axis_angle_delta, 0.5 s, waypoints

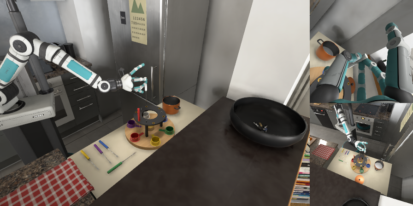R 315 765 349, 3 100 -6, 100 -3 2, 9, tips 0 -12 146, 90 -30 145, 7 10 145, -7 11 146, -97 -31 142. Base. Camera 1188 374 809, -74 39 -55, 47 88 0

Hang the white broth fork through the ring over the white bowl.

position: 0.0 0.2 -1.4; rotation: -0.35 0.77 -0.54 1.1; gripper: 0.0; thumb: 0.0 2.3 -1.6; index: 0.0 0.0 0.0; middle: -0.6 -1.9 -1.2; ring: 0.6 -1.9 -1.2; little: -0.4 -0.1 -0.3
base: 0.0 0.0 0.0
